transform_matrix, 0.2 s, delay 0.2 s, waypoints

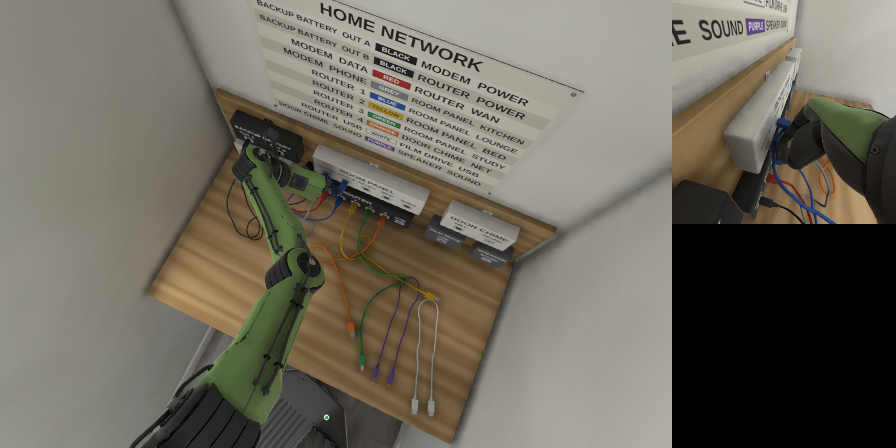R 333 -658 1000, 7 -46 -89, -98 -22 4, 1, tips 13 37 123, 15 61 126, 7 45 62, -10 43 55. Base. Camera -6 -333 2063, 21 -23 -95, -76 -65 -1
matrix: 0.209 -0.976 0.066 0.333 -0.862 -0.216 -0.458 -0.658 0.461 0.039 -0.887 1.000; gripper: 0.001; thumb: 0.013 0.037 0.123; index: 0.015 0.061 0.126; middle: 0.007 0.045 0.062; ring: -0.010 0.043 0.055
base: 0.000 0.000 0.000

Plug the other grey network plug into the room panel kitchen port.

matrix: 0.208 -0.974 0.086 0.341 -0.866 -0.224 -0.446 -0.667 0.454 0.019 -0.891 1.002; gripper: 0.000; thumb: 0.020 0.072 0.105; index: 0.023 0.022 0.104; middle: 0.007 0.045 0.063; ring: -0.011 0.042 0.057
